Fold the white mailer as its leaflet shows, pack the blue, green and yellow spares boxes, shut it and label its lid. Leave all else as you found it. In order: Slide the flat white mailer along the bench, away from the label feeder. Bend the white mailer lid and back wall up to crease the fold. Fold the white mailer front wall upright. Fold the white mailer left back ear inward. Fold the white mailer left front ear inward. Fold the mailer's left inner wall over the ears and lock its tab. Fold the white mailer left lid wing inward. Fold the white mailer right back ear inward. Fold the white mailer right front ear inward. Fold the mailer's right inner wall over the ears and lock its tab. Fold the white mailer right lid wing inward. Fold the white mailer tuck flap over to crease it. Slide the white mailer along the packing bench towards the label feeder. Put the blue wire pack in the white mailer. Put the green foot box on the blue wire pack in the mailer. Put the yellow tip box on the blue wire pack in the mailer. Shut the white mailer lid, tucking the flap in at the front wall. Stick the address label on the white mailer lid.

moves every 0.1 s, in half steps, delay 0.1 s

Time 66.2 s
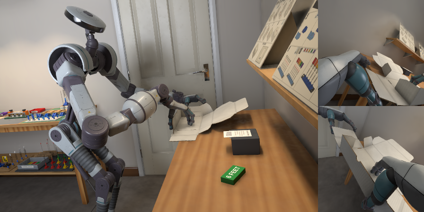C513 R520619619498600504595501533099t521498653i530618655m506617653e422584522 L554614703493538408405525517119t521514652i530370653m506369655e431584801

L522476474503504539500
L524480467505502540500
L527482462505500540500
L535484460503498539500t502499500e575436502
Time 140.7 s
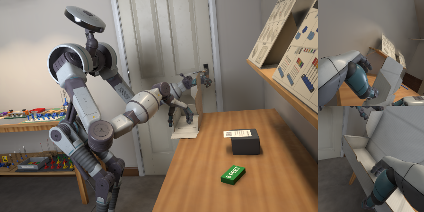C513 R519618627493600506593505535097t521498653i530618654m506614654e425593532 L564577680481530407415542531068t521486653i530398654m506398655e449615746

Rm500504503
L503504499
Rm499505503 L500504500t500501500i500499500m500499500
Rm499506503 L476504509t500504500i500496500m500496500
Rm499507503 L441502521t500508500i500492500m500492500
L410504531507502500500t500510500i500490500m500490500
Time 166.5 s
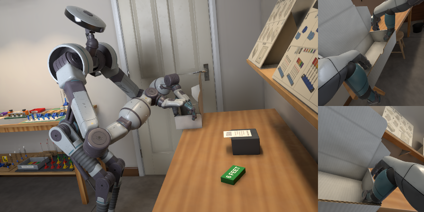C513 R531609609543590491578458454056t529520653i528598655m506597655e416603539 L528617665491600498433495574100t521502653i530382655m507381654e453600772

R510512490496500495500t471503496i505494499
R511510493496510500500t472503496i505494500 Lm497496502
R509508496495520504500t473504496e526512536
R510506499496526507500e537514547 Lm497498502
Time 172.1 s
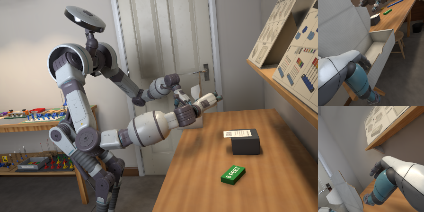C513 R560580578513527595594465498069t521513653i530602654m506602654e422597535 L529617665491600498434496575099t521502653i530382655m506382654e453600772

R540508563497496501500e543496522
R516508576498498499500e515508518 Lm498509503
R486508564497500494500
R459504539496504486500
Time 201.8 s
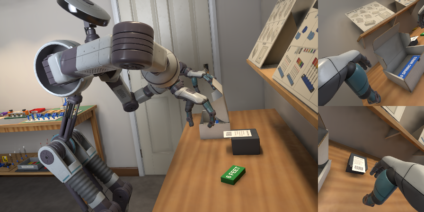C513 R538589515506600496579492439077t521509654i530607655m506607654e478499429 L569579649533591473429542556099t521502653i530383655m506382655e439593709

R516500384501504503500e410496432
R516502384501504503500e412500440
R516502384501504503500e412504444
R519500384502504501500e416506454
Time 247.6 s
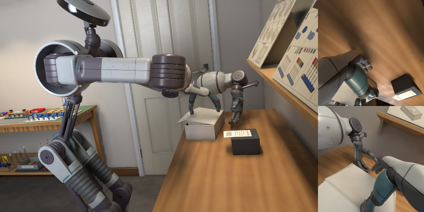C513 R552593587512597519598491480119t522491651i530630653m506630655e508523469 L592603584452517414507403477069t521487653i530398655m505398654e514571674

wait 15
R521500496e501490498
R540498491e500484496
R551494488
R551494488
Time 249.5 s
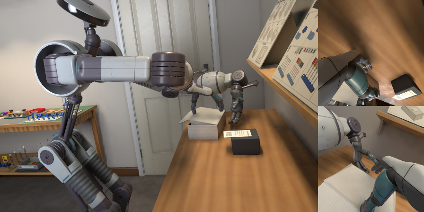C513 R558592586512598518598492480119t521489651i530630653m506630655e508521468 L592603584452517414507403477069t521487653i530398655m505398654e514571674

R550482490499500502500
R548470489497500505500
R549454491495500516500e507454511
R552448491496500528500t501504501
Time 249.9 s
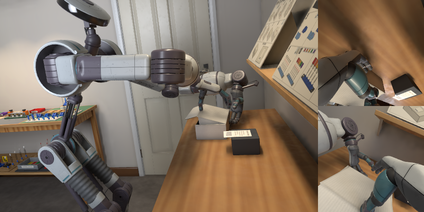C513 R567587583506598517598497480119t521487651i530630653m506630655e509516469 L592603584452517414507403477069t521487653i530398655m506398654e515571674

R557448489496500535500
R559460490498500536500
R559466490499500530500t502505501
R547470490500498523500t501500501e512482528
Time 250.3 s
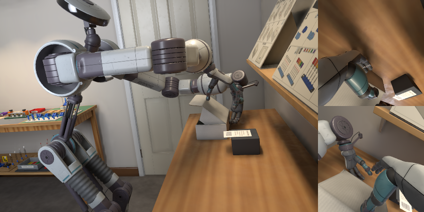C513 R578578581482597515596520480118t522491651i530630653m506630655e511510474 L592603584452517414507403477069t521487653i530398655m506398654e514570674

R515464497500498516500t500496501
R486458504499500509500
R461454512500500504500t500497500
R452458511498500503500
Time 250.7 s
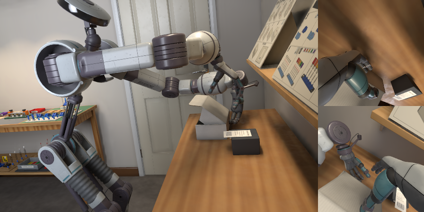C513 R577570582474595515594529481119t522487652i530630653m506630655e512506476 L592603584452517414507403477069t521487653i530398655m506398654e515571674

R465476508
hold
R500500500
hold
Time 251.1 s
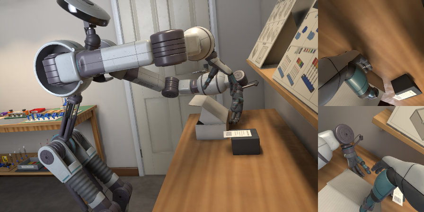C513 R572567583473595514594529481119t522486652i530630653m506630655e512504475 L592603584452517414507403477069t521487653i530398655m506398654e514571674

hold
R477514508501504505500e500502500 L497500494500502500500
R454532515503508511500e499512497 L496500486500504500500
R435548520504510514500e502526501 L495500481500504500500
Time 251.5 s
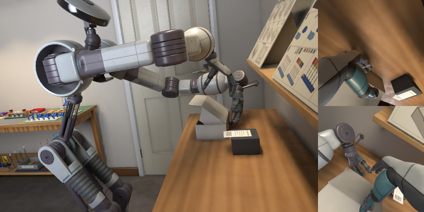C513 R568569584470594516592533479119t522486652i530630653m506630655e512505475 L591603583451517414507403477069t521487653i530398655m506398654e515571673

R435554520504510514500e502534501 L495500481500504500500
R452558516503508511500e502536501 L495500481500506500500
R473554510e500530500 L495498481500506500500
R483544506499502495500 L497500482500506500500
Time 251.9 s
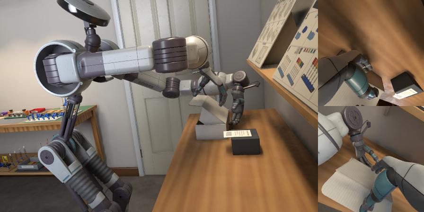C513 R558580587465592519588539474119t522486652i530630653m506630655e512511475 L590603579448517416506403476069t521487653i530398655m505398654e516571670

R483530506495500481500 L496500484
R482524508492500477500 L494500487500504500500
R483520506492500477500 L494500490
R485520505491500479500 L498500492500502500500
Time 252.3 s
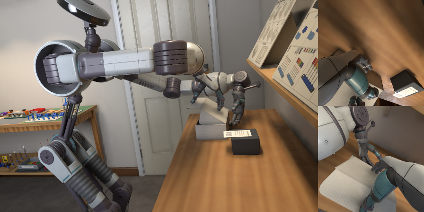C513 R555586588478596515593526473119t522486652i530630653m506630655e512512476 L589602576446517418505403476069t521487653i530398655m505398654e517571668

R485520505491500479500 L497502494
R487522506491500479500t499500500e507494516 L496500495
R488522505494500478500e505496515 L496500500
R489522503493500480500 L496500502
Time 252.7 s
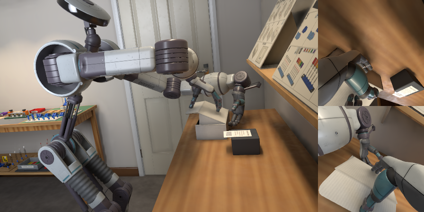C513 R553590589493599510595510472119t521485651i530630653m506630655e513512479 L588603575446517418505403476068t521487653i530398655m506398654e517572668

R488524505491500479500 L496500502500502500500
R488532505490500473500t500502501
R489536503489500468500
R495530501492500470500t500503501e510508531 Lm500499500
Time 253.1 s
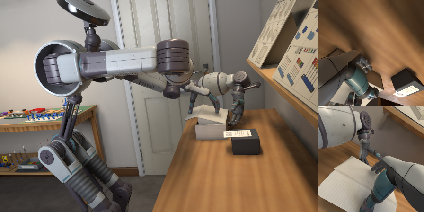C513 R551595589508600505596494472119t521485651i530630653m506630655e514513482 L588603576445517418505403476068t521487653i530398655m506398654e517571668

R502522501492500477500 L498500499
R508514498495500485500
R511508497496500491500t501503501
R512504495501500494500
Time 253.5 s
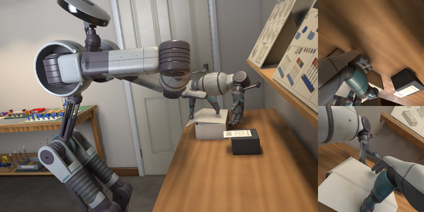C513 R553599589522597500594479473119t521485651i530630653m506630655e516514487 L588603576445517418505403476068t521487653i530398655m506398654e517572668

R512502495t501503501 Lm500498501
R507502495t500503501
R504500498501500498500 Lm499498501
Rt500504501 Lm499499500
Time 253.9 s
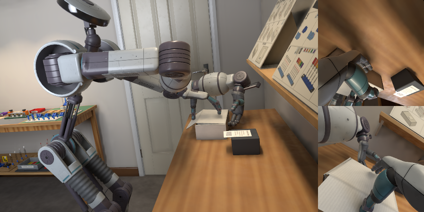C513 R554599588524597502593478472119t522485652i530630653m506630655e515515486 L588603576445517418505403476069t521487653i530398655m506397655e517572668

hold
hold
R505492499504500509500
R509482496510500519500t499503501
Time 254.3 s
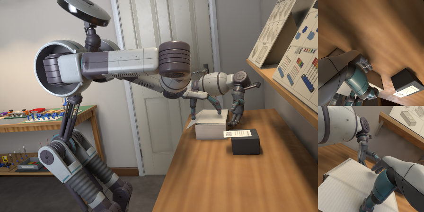C513 R554599589522598503594480472119t522487652i530630653m506630655e515515485 L588603576445517418505403476069t521487653i530398655m506398655e517572668

R516472493515500530500e486484457 L500500500
R516470493518500533500e485484454
R518466492519500534500e484488456 L503500499
R517466491518500536500t500501500 L503500499
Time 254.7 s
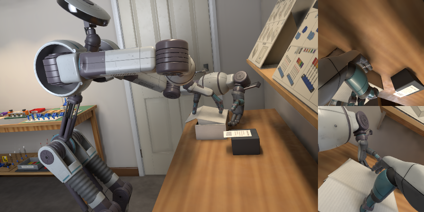C513 R556593588500599513596504471119t521488652i530630653m506630655e512513477 L588603575445517418505403476069t521487653i530398655m506397655e517572668

R516460493519500534500 L504496500
R509458496520500533500t500499500 L503496499
R497458498520502525500t500498499 L501494498m500501500
R482462503516502516500e489496475 L500492500
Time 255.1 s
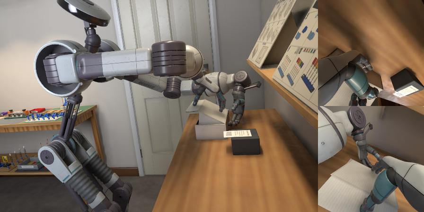C513 R557585588479594526592529473119t521488652i530630653m506630655e510513470 L588602575445517418505403476069t521487653i530398655m505397655e517571668

R460480509507502495500t500498500e493492484 L499492502
R447498516500502477500e498492496 L499492502
R446522517494502466500e504502509 L500492500
R456538516492500463500e510510522 L500494500
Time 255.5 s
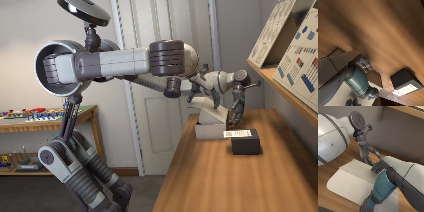C513 R549583590490595528594518472119t521486652i530630653m506630655e509512469 L588600575445517418505403476069t521487653i530398655m505398655e518570668

R464552514489500463500e515520534 L497498501
R472552512487500462500e517524542 L497498501
R479554509487500462500e517528547 L496496502
R480558507489500463500e516538548
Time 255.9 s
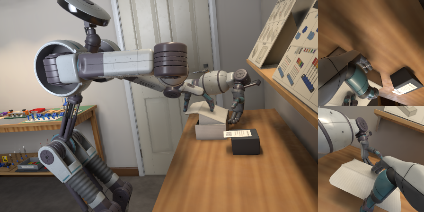C513 R544593591516597521595490471119t521486652i530630653m506631654e512516476 L588600576445517418505403476069t521487653i530398655m506398655e517570668

R485552505490500469500e514534543 L497500501
R492542502492500474500e510530538
R505528499e505516519
R515514495m499498500e499506502
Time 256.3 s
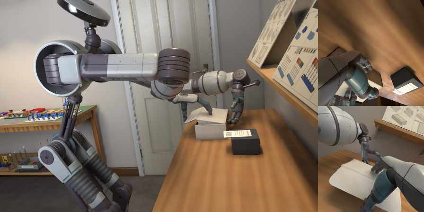C513 R543601592534593516592471473119t521486652i530630653m506631654e514522483 L588600576445517418505403476069t521487653i530398655m506398655e517571669

R515506495e499500495
hold
R504504498t500503501 Lm500500499
hold
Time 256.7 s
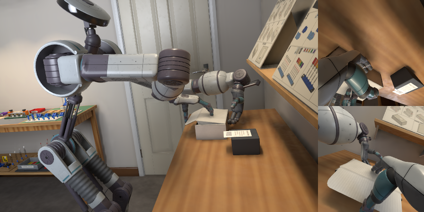C513 R544602591534593515592471473119t521483651i530630653m506630654e514521483 L587600576445517418505403476068t521487653i530398655m506398654e517571669

Rt500504501m500499501
R501502498499500497500t500503501i499492501m500495501
R501502498499500490500i499489502m500491501
R503500499497500485500i500487501m500488500 Lm499499501
R503496499495500481500i500489500m500488500e507498520
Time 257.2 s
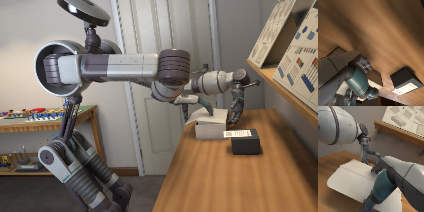C513 R545602591538591515590467473119t522484651i530621655m506626655e514522484 L587600576445517418505403476068t521487653i530398655m506398654e517571669

R503492499495500481500i500490500m500489500
R505492499495500481500t500509503i500501500m500501500e502510508
R509490496497500485500t500511503i500503501e497522498
R513490494497500489500t500515504i500499500m500501500e494522490
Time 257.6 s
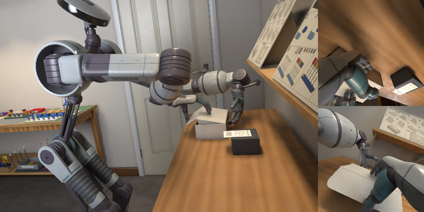C513 R546600591549586512585455475109t522485651i530613655m506617655e515524486 L588600576445517418505403476069t521487653i530398655m506397655e517571669

R516486493i500495500m500497500e495510485
R517482494t500512503i500495500m500496500e496496486
R522478494t499511502i500496500m500496500e498484483
R523478492501500503500t499511502i500496500e497480485
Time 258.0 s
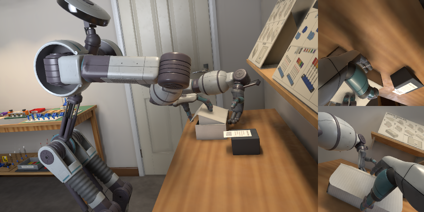C513 R548596590552585512584452475098t522494654i530609655m506616654e514524484 L588600576445517418505403476069t521487653i530398655m506398655e517571669

R524482491t500511502i500495500m500497500
R523482492501500503500t500511501i500495500m500496500
R523486492t500511501i500495500m500496500
R523490492t500511500i500495500m500496500
